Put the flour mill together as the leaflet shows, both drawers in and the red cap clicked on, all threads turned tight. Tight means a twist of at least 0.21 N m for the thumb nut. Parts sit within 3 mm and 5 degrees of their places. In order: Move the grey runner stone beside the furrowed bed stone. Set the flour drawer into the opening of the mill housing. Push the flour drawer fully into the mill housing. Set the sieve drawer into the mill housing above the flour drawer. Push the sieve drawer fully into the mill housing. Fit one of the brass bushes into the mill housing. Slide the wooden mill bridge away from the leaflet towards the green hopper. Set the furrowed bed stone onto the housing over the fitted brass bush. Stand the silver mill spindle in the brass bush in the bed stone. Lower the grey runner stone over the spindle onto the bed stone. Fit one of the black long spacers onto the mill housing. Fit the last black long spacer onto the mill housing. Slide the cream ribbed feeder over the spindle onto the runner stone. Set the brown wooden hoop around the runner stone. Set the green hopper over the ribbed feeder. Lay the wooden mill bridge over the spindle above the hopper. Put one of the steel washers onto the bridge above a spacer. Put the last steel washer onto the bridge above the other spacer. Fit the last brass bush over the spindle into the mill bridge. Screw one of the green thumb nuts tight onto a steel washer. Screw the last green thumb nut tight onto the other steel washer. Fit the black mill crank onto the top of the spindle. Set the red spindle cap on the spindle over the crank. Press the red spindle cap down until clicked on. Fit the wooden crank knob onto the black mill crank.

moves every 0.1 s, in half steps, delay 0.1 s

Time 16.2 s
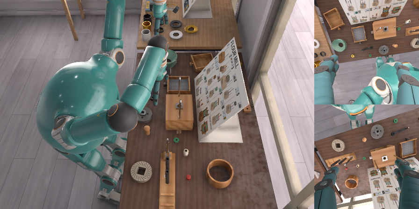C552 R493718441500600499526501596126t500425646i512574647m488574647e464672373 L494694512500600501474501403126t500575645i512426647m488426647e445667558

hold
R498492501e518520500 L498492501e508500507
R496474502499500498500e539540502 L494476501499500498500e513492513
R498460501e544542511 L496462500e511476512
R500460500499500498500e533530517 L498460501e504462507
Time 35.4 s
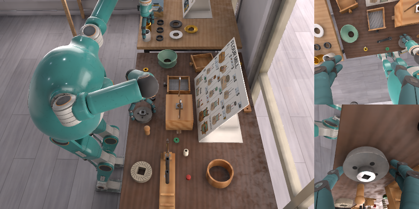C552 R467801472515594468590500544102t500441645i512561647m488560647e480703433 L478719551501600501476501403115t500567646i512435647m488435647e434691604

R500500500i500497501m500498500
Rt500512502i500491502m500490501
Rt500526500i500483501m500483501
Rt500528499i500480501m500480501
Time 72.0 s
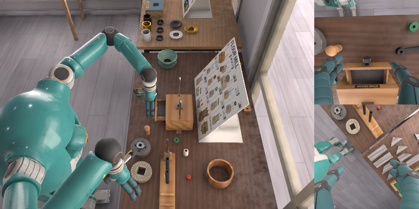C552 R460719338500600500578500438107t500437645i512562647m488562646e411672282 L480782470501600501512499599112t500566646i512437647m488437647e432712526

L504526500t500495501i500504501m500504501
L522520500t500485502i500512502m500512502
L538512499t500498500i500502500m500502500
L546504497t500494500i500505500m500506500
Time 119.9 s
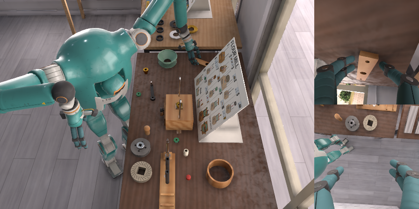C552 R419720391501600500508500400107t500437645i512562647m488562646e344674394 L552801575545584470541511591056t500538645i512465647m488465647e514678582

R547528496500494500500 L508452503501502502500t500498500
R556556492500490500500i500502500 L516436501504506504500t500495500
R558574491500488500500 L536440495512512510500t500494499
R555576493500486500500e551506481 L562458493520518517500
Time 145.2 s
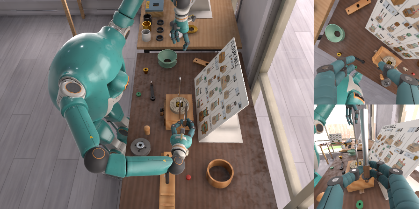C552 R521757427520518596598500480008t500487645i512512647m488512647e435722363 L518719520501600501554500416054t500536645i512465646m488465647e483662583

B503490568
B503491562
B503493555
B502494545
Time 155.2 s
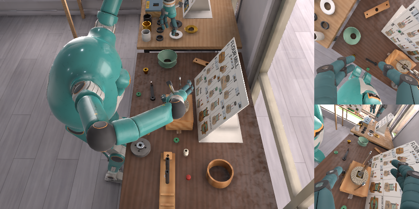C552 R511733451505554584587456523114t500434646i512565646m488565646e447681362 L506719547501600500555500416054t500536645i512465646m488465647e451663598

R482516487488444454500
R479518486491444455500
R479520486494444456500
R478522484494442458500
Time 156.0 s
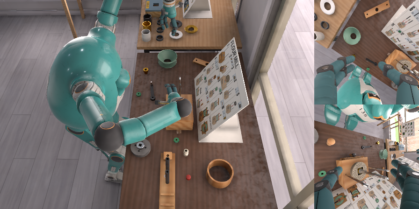C552 R502742445479569569500429571114t500434646i512565647m488565646e453683364 L506719547501600500555500416054t500536645i512465646m488465647e451663598

R476528483502436465500
R476528483503436467500
R474528484505436466500
R473528482506436468500
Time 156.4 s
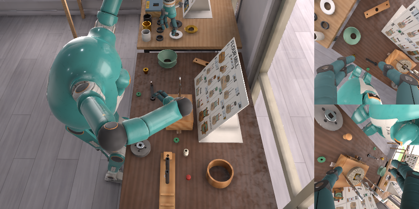C552 R496748441469575558450435557114t500434646i512565646m488565646e455685364 L506719547501600500555500416054t500536645i512465646m488465647e451663598

R473528482507436470500e506500504
R473530482508434471500
R474532484509434473500
R476534483511434474500
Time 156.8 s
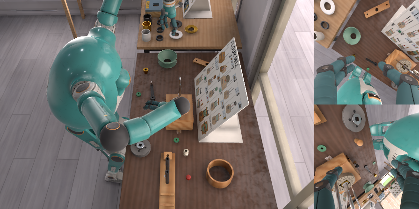C552 R490755437462581545416449520114t500434646i512565647m488565646e457686364 L506719547501600500555500416054t500536645i512465646m488465647e451663598

R476532483512434478500
R473534482512432478500
R474534484512430480500e507504501
R476534483512432480500
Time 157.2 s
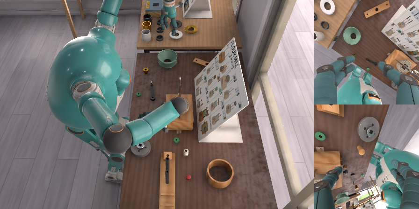C552 R484762433457585531411466470114t500434646i512565646m488565646e458689364 L506719547501600500555500416054t500536645i512465646m488465647e451663598

R477536485513432482500
R477538485514432484500
R477538485513432487500
R477538485513430487500e513508507
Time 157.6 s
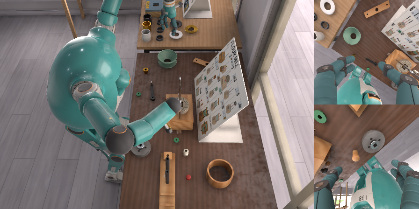C552 R479770429456588517435482426114t500434646i512565646m488565646e460691364 L506719547501600500555500416054t500536645i512465646m488465647e451663598

R478538487512430489500
R480540488513430491500
R480542488514430493500
R483542488512430494500
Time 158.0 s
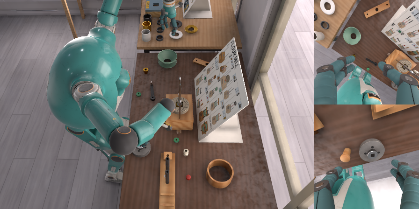C552 R474779426458591503481494402114t500434646i512565647m488565646e463694365 L506719547501600500555500416054t500536645i512465646m488465647e451663598

R484542490510438493500
R486540489505450493500e515512508
R487534491499466494500
R491526496497482495500
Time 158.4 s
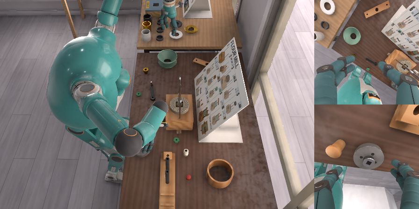C552 R470788423464593491527501404114t500434646i512565646m488565646e467698367 L506719547501600500555500416054t500536645i512465646m488465647e451663598

hold
R499504498
hold
R500500500
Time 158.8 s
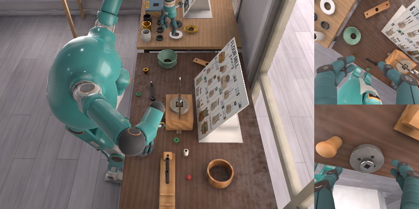C552 R469792422467594487535500406114t500434646i512565647m488565646e468699368 L506719547501600500555500416054t500536645i512465646m488465647e451663598

R500502500
R499516498500498500500
R496530496
R491536496
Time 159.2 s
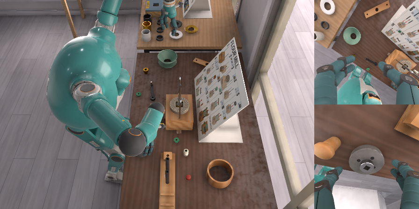C552 R469794422467594487536500407114t500434646i512565647m488565646e469700368 L506719547501600500555500416054t500536645i512465646m488465647e451663598

R489534496
R492528497
R495520498502500499500
R496510497
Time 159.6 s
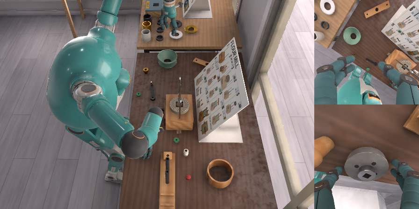C552 R467801421467594487536500407114t500434646i512565646m488565646e470704368 L506719547501600500555500416054t500536645i512465646m488465647e451663598

hold
hold
Rt500504500i500495500m500495500
Rt500512500i500488500m500488500
Ri500488500m500488500
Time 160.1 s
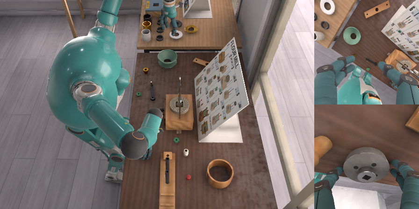C552 R466802421468594488536500407110t500436646i512563646m488562646e470705367 L506719547501600500555500416054t500536645i512465646m488465647e451663598

Rt500508499i500487500m500489500
Rt500496500i500494500m500499500
Ri500498500m500498500
Rt500508502i500491501m500491501
Rt500522501i500481501m500481500
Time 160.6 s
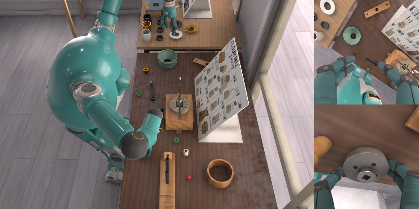C552 R467802421468594488536500407098t500439646i512554646m488554646e470705367 L506719547501600500555500416054t500536645i512465646m488465647e451663598

Rt500530500i500475500m500475500
Rt500528499m500475499
Rt500531497i500472498m500472497
hold
Rm500472498
Rt500530498i500474498m500474498
Rt500529499i500475499m500475498
R499498503t500526499i500477499m500477498
R499482503t500525500i500478499m500478499
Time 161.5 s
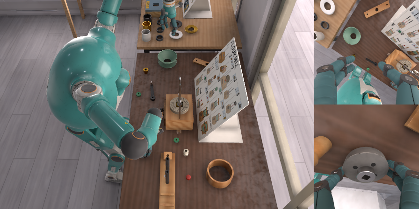C552 R467802421468594487536499407092t500443646i512552646m488552647e470705367 L506719547501600500555500416054t500536645i512465646m488465647e451663598

R499462503e489472496
R501434506t500524500i500479499m500479499
R502410513500498500500i500480499
R505398522500494500500m500480499
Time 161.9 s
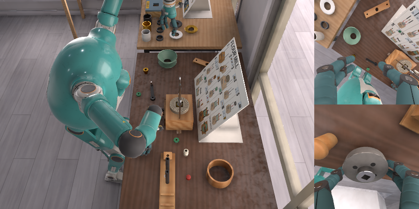C552 R466794422468594488536500407092t500442646i512552646m488552647e468700367 L506719547500600500555500416054t500536645i512465646m488465647e451664598

R506400533501492502500
R510406542501492502500e510450529
R518410549498492501500
R524412555500492500500
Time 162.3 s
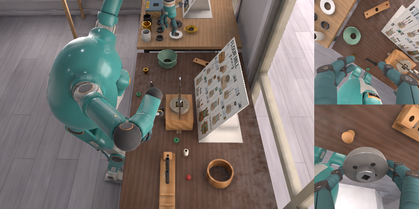C552 R468773428468594487540501408092t500442646i512552646m488552647e466690369 L506719547501600500555500416054t500536645i512465646m488465647e451664598

R529418557501494502500t500523500
R537420560501494502500i500481499
R541422560501492502500e532462558
R546424560500492500500m500481499e529464557
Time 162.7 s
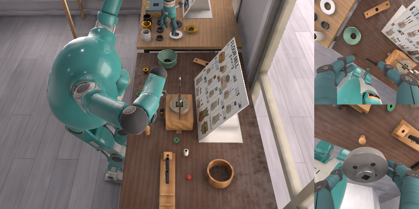C552 R473757439469594485544500410092t500442646i512552646m488552647e472681379 L506719547501600500555500416054t500536645i512465646m488465647e451664598

R550428560500492500500e530470563
R556434557500492500500e530478563
R564434555502492499500e525478563
R569438552500492500500e526484565
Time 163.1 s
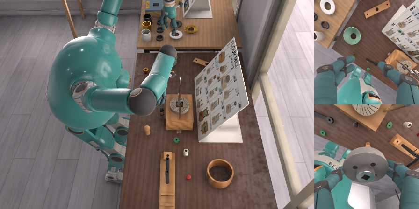C552 R485739453470594483551501414092t500442646i512552646m488552647e479675393 L506719547501600500555500416054t500536645i512465646m488465647e451663598

R575444550500492500500e526488570
R582454546500492500500e525494571
R587468539502494499500e526504570
R579494527e522510556
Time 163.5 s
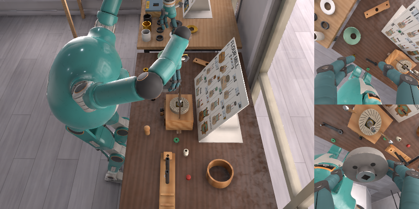C552 R502728464470594482556501417092t500442646i512552646m488552647e485672408 L506719547501600500555500416054t500536645i512465646m488465647e451663598

R564514517499498498500e515506546
R544524507499498498500e509504531
R523524502e506506512
R508516498e504508500
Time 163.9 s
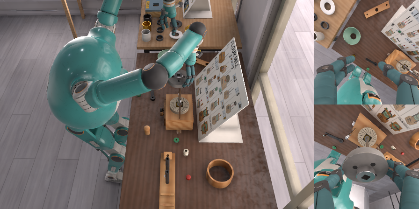C552 R516729469471594481557501418092t500442646i512552646m488552647e489674419 L506719547501600500555500416054t500536645i512465646m488465647e451663598

Re498500496
hold
hold
hold
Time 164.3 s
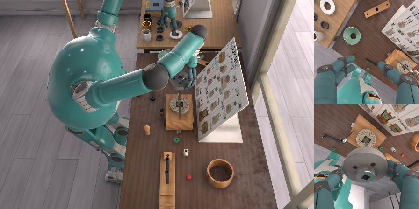C552 R517732468471594481557501418092t500442646i512552646m488552647e489675419 L506719547501600500555500416054t500536645i512465646m488465647e451663598

hold
R503506501497498499500
R505512502496496500500
R504514503
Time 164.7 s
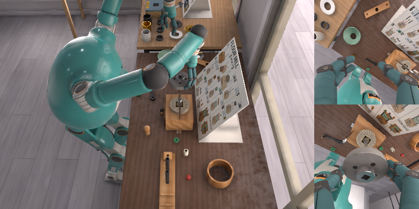C552 R517732468472594480558500418092t500442646i512552646m488552647e489675419 L506719547501600500555500416054t500536645i512465646m488465647e451663598

R501512502
R500514500
R500516500
R500520500
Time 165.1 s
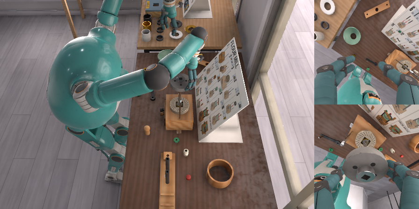C552 R518736469472593479559500419092t500442646i512552646m488552647e490677420 L506719547501600500555500416054t500536645i512465646m488465647e451663598

R501522502
R500518500
R500512500
R500508500
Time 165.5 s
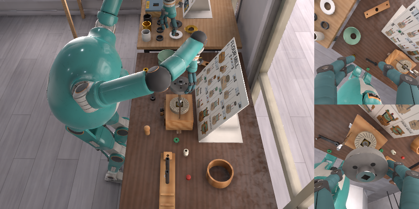C552 R518741469472593479559499419092t500442646i512552646m488552647e492679419 L506719547501600500555500416054t500536645i512465646m488465647e451663598

R500508500
hold
hold
hold
